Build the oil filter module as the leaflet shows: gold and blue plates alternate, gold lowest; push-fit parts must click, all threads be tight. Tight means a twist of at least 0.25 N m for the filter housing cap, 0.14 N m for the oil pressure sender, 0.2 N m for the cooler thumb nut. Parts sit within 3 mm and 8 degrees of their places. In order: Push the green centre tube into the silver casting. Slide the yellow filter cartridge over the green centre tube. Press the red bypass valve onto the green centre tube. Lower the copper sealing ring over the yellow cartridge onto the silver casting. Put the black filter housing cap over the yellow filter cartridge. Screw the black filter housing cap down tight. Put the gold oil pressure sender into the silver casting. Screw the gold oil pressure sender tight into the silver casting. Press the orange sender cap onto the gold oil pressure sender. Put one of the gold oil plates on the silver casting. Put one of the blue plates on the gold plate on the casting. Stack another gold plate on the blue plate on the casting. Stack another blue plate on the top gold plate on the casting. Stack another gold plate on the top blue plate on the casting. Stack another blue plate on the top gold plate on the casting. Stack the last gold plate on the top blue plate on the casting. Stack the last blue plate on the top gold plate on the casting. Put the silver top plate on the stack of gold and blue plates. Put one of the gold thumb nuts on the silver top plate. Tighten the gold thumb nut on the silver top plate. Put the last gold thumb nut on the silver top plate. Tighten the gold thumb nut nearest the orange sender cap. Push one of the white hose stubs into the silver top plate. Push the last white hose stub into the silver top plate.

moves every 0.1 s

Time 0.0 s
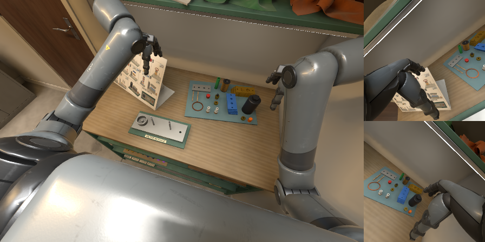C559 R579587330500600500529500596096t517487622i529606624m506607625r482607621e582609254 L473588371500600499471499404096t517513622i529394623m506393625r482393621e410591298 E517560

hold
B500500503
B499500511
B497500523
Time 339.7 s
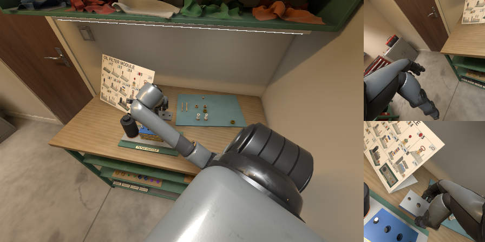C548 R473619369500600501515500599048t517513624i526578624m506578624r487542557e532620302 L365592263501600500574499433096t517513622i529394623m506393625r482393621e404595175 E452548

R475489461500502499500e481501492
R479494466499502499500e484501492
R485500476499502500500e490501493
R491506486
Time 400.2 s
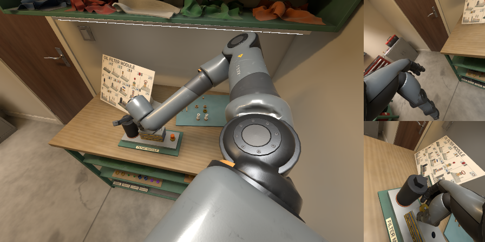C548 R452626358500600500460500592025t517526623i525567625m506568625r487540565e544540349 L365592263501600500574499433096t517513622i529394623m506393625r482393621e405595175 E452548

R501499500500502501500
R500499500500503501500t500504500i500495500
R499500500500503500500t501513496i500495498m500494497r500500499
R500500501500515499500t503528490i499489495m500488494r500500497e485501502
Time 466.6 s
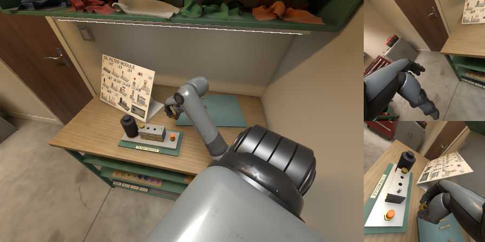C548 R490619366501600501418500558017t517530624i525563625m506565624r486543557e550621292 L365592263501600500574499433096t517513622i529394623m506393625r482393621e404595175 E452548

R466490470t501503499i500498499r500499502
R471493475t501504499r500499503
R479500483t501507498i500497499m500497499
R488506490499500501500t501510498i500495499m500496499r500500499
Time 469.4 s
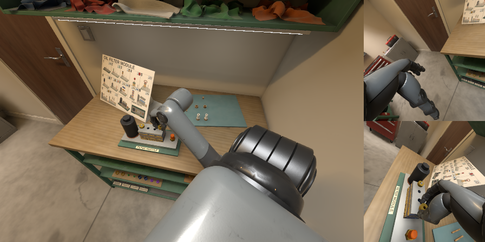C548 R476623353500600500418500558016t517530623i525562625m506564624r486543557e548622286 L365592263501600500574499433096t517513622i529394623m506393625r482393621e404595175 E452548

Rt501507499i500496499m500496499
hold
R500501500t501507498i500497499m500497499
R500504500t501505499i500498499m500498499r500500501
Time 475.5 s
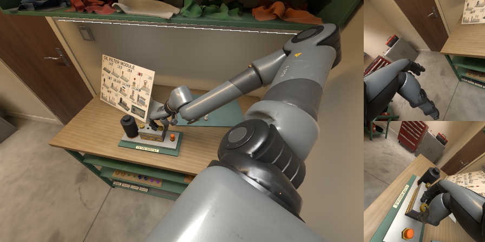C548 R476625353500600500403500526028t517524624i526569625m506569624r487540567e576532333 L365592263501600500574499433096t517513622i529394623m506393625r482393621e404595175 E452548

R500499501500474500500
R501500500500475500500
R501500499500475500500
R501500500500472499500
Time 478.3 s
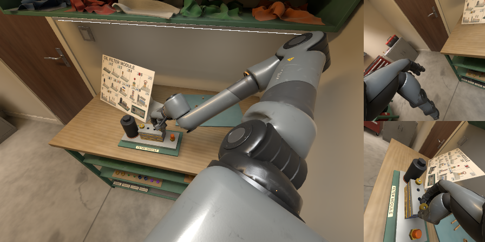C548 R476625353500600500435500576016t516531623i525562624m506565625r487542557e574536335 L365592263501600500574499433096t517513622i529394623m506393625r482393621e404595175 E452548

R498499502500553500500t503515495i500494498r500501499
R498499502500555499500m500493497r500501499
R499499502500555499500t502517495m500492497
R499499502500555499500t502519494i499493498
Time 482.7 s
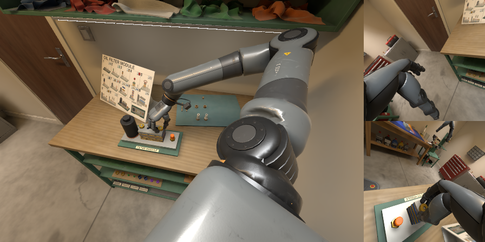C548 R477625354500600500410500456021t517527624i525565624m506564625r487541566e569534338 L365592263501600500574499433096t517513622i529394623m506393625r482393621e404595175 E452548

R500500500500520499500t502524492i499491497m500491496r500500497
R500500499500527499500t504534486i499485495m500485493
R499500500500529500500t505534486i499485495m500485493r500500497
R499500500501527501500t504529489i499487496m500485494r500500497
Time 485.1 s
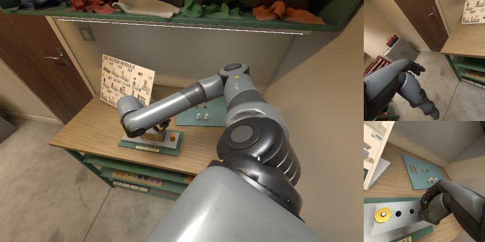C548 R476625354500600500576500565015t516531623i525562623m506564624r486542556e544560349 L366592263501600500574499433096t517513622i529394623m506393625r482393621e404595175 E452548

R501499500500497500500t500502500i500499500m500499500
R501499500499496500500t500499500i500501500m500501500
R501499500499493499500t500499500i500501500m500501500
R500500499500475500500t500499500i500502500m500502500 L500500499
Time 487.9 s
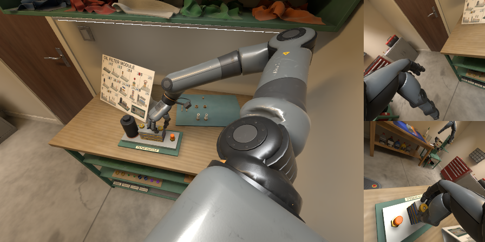C548 R477625354500600500413500451028t517525624i526569625m506569625r487540566e568534339 L365592263501600500574499433096t517513622i529394623m506393625r482393621e404595175 E452548

R500501500500501500500t500503500i500497500m500497500
R500500500500503500500t500505500i500495500m500495500
R500500500500504500500i500495500m500495500
R500500500500505500500t500501500i500495500m500495500
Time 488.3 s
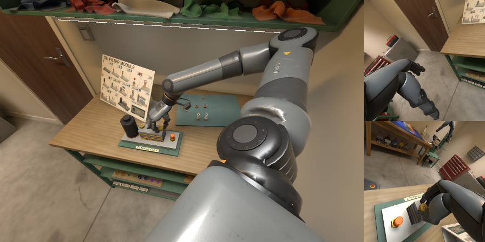C548 R477625354500600500411500455020t517528624i525564625m506565625r487540566e568534339 L365592263501600500574499433096t517513622i529394623m506393625r482393621e404595175 E452548

R500500500500514499500t501509497i500496498m500496498r500500499
R500501500500523499500t502523492i499491496m500490495r500500497
R500500500500527500500t504531488i499487495m500486493
R500499499500528501500t502522492i499491497m500490496r500500497
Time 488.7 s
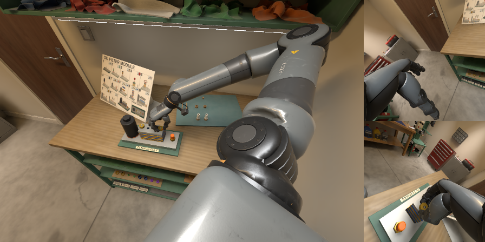C548 R477625354501600500401501486015t517531623i525562624m506564624r487540564e572532336 L365592263501600500574499433096t517513622i529394623m506393625r482393621e404595175 E452548

R499499500500527501500t503524491i499489497m500489495r500500497
R499499500500525500500t503526489i499487495m500487494r500500497
R498499499500524500500t504528488i499486495r500500497
R498499499500524501500t504525490i499487496r500500497
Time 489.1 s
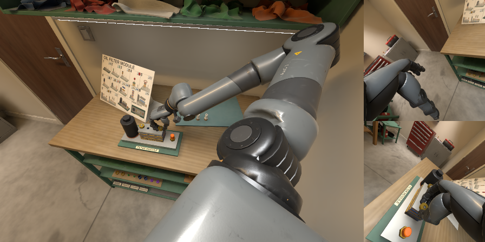C548 R477625353501600499403501523015t516531623i525562624m506564624r487540560e575531333 L365592263501600500574499433096t517513622i529394623m506393625r482393621e404595175 E452548

R498499499501528501500t504524491i499489497m500488495
R498499500501534500500t503522492i499490497m500489496r500501498
R498499500500538500500t503520493i499491497m500490496
R498499500500544501500t503518494i499492497m500491496r500501499
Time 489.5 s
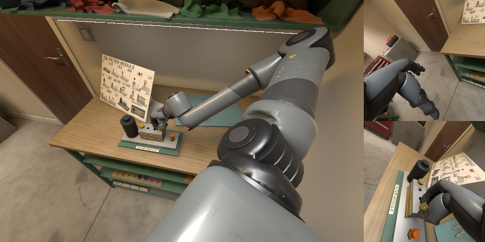C548 R476625353500600499427501568016t516531623i525562624m506564624r487541557e575533334 L365592263501600500574499433096t517513622i529394623m506393625r482393621e404595175 E452548

R497499501500551500500t503517494r500501499
R497499501500554500500i499493497m500491496r500501499e470531524
R498499501501555499500r500501499
R498499502501556499500t504520493i499492497m500490496
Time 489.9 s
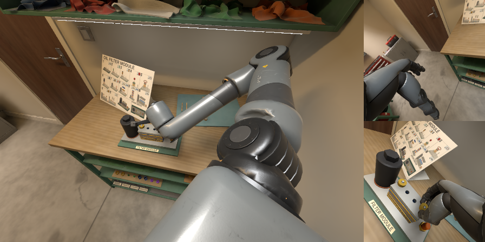C548 R476626354499600500499500600016t516531623i525562624m506564624r486542556e564545343 L365592263501600500574499433096t517513622i529394623m506393625r482393621e404595175 E452548

R498499502500556499500t504524491i499490497m500489495e455530518
R499499502500555498500t504526490i499489496m500488494
R499499502500554498500e460521509
R499498501500539498500m500488495
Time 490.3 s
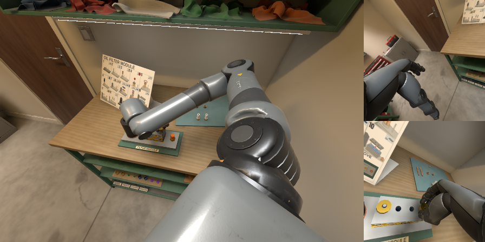C548 R476626354499600500571500571015t516531623i525562623m506564624r486543556e546557349 L365592263501600500574499433096t517513622i529394623m506393625r482393621e404595175 E452548

R499498501500517499500i499490497
R500498501 L501499501
Rt506524491
Rt505521492i499491497m500489495 L500500499
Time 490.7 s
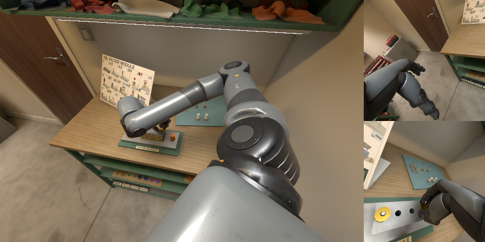C548 R476625354499600501576500565015t516531623i525562624m506564624r486543556e543558349 L365592263501600500574499433096t517513622i529394623m506393625r482393621e404595176 E452548

R499498501499499499500t502510497i500496499m500495498 L499501499
R499498501499497499500t499500500i500501500m500501500
R499499501500497500500t499499500m500501500
R499499500500496500500t499499500i500501500m500501500
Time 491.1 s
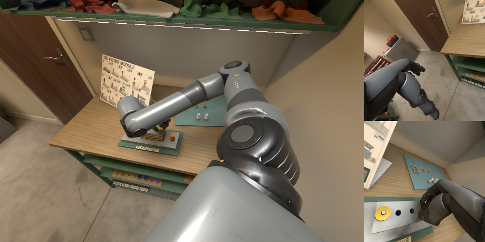C548 R476625355500600500574500568020t515529623i525563624m506566624r486543556e544558349 L365592263501600500574499433096t517513622i529394623m506393625r482393621e404595175 E452548

R500499499500481500500t500499500i500502500m500502500
R500500499500460500500t500498500i500503500m500503500
R501500498500448500500i500502500
R501500498500445500500m500500499
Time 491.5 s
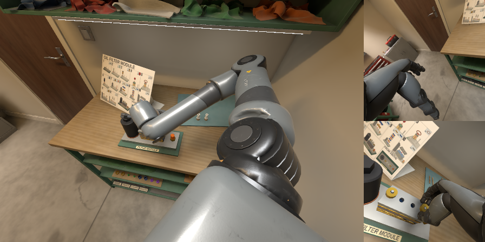C548 R475625354500600500523500597024t515527623i525566624m506569624r486543556e553553347 L365592263501600500574499433096t517513622i529394623m506393625r482393621e404595175 E452548

R501500498500445500500t500498500m500499500r500500501
R501500498500445500500m500499500
R501500498500445500500t501498500i500501500r500499504
R502500498499445500500i500502500m500501500r500499505
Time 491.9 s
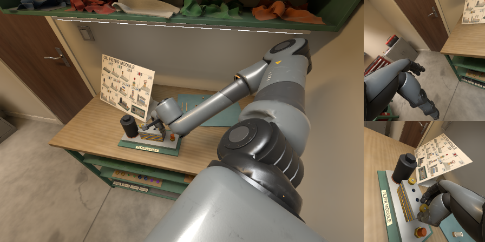C548 R476625353501600501444500583026t516525623i525566624m506568624r487542559e570540339 L365592263501600500574499433096t517513622i529394623m506393625r482393621e404595175 E452548

R502500499499450501500r500499505
R502500500499459501500i500502500r500499505
R502500501499464501500r500499505
R501500502499468501500
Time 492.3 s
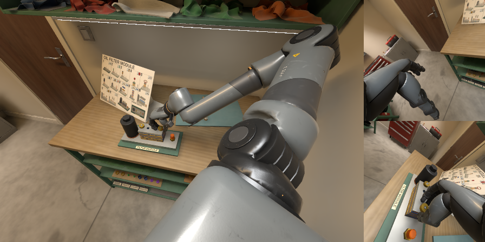C548 R476625353501600500406501535028t516525623i526569624m506569624r487540565e576532333 L365592263501600500574499433096t517513622i529394623m506393625r482393621e404595175 E452548

R501499502500472501500t501500501i500501501
R501499502500476500500
R501500500500476500500
R501500499500475500500
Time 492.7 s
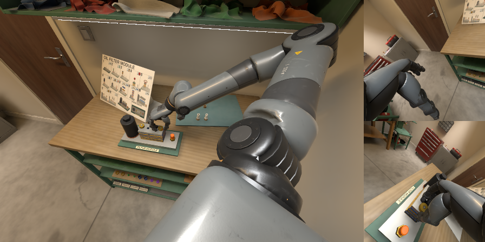C548 R477625354500600500400500499028t517525624i526570625m506569624r487540566e575531334 L365592263501600500574499433096t517513622i529394623m506393625r482393621e404595175 E452548

R501500499500473499500
R500500499500471499500
R500500499499469500500e485506512
R500499500499473500500
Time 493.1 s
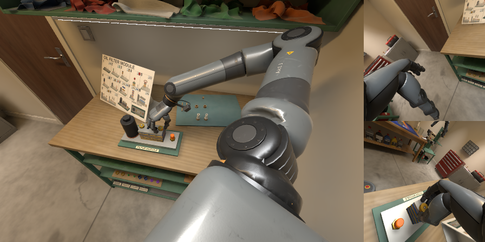C548 R477625354499600500409500458028t517525624i526570625m506569624r487540566e570533337 L365592263501600500574499433096t517513622i529394623m506393625r482393621e404595175 E452548

R500499500499485500500
hold
R501500499500500499500
R501500499
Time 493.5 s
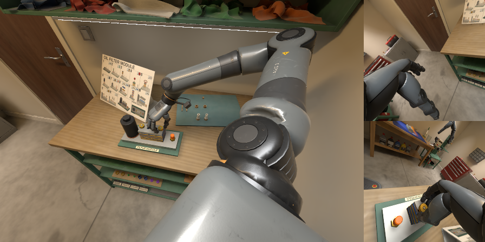C548 R477625354500600500413500451028t517525624i526570625m506569624r487540566e568534339 L365592263501600500574499433096t517513622i529394623m506393625r482393621e404595175 E452548

hold
hold
R500500500500501500500t500503500i500497500m500499501
R500500500500503500500t500506500i499494500m500496501
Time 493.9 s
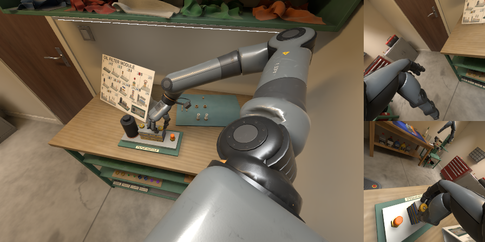C548 R477625354500600500412500452026t517526624i525568625m506569625r487540566e568534339 L365592263501600500574499433096t517513622i529394623m506393625r482393621e404595175 E452548

R501500500500503500500i499494500m500495500
R500500500500505500500t500500499i500495500m500494500
R499501500500514500500t501508498i500497499m500497499
R500501500500523500500t501516495i500494497m500495497r500500497
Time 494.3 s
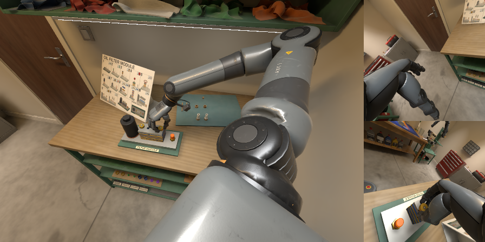C548 R477625354500600500406500466019t517528623i525563625m506564625r487540566e570533338 L365592263501600500574499433096t517513622i529394623m506393625r482393621e404595175 E452548

R500500500501528500500t502524492i499491496m500492495
R500500500501528500500t503524491i499490496m500490495r500500497
R499499501500526501500t504526490i499487496m500487495r500500497
R498499501500525501500t504528489i499486495m500486494r500500497
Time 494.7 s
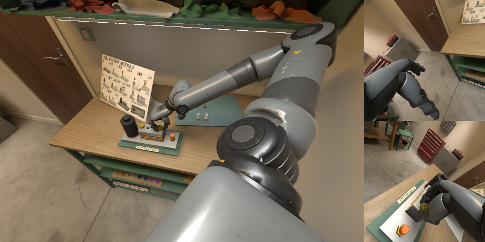C548 R477626354500600500400500505015t516531623i525562624m506564624r487541562e574531334 L365592263501600500574499433096t517513622i529394623m506393625r482393621e404595175 E452548

R498499501500524500500t504529488i499485495m500485494r500500497
R498499500500523500500t504529488i499486495m500486494r500500497
R499499500501526500500t504525490i499488496m500488495
R499499501501533501500t504524492i499490497r500501498
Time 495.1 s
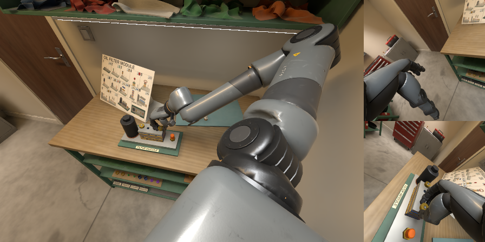C548 R477626353501600500409501542015t516531623i525562624m506564624r487541559e575532333 L365592263501600500574499433096t517513622i529394623m506393625r482393621e404595175 E452548

R498499501501538501500t504522493i499490497m500489496r500501498
R498499501500544501500t504520493i499491497m500490496
R498499502500550501500t503519494m500491496r500501499
R498499502500554500500t503517495i499493498m500492497e470529523
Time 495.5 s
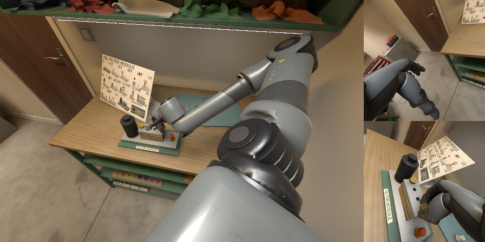C548 R476626354499600500457500590016t517531623i525562624m506564624r487542557e571538338 L365592263501600500574499433096t517513622i529394623m506393625r482393621e404595175 E452548

R498499502500555499500t503516495
R498499502500555499500t503516495m500493497r500501500
R499499502500555499500t503516495i500494498e453527519
R499499502500555499500t502515495
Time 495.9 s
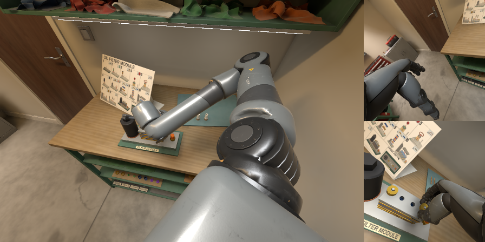C548 R476626354499600500537501593016t517530623i525562624m506564624r486543557e555551347 L365592263501600500574499433096t517513622i529394623m506393625r482393621e404595175 E452548

R499499502500555498500
R500499501500541498500
R500498500500519499500t503518495i499493498m500492497
Rt504519494m500491496
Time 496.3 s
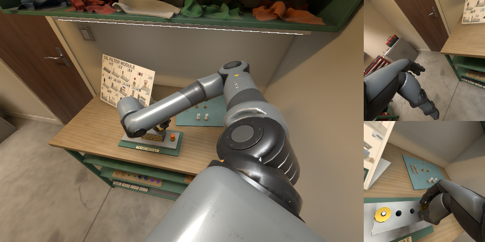C548 R476626354500600501576500565016t516531623i525562624m506564624r486543557e544558349 L365592263501600500574499433096t517513622i529394623m506393625r482393621e405595175 E452548

Rt504520493i499492497m500490496
Rt504519494i499491497
R499499500499499500500t501509498i500496499m500495499
R500499500500498500500t499500500i500501500m500501500
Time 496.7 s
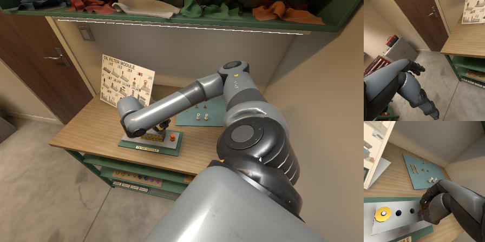C548 R476626354500600500575500566017t516530623i525562624m506565625r486543557e543558349 L365592263501600500574499433096t517513622i529394623m506393625r482393621e404595175 E452548

R500499500500497500500t500499500
R500499500500496500500t500499500i500502500m500502500
R500500499500483500500t500499500i500502500m500502500
R500500499500463500500t500497500i500503500m500503500
